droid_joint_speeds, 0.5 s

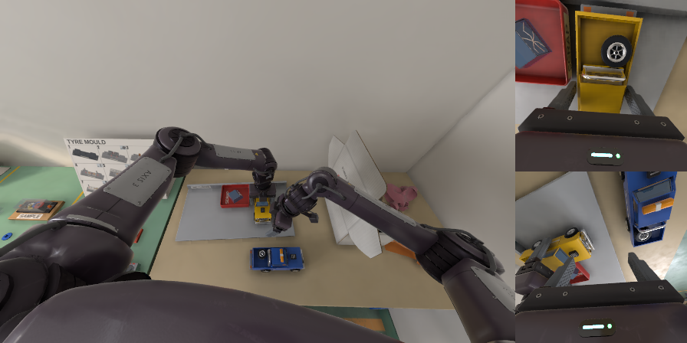R joints 53 27 -72 98 -72 -23 57, 412 26 143, 0 37 -93, -100 0 0, 93. L joints 80 10 -121 62 -56 6 -18, 535 86 52, 0 0 -100, 26 -96 0, 84. Torso joints 855. Base. Camera 133 17 761, 63 14 -77, 22 -98 0

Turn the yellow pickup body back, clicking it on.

[0.00, 0.00, 0.00, 0.00, 0.00, 0.00, 0.00, 0.15, 0.34, 0.16, 0.10, 0.40, -0.22, 0.06, 0.15, 0.23, 0.000, 0.000, 0.000, 0.000]
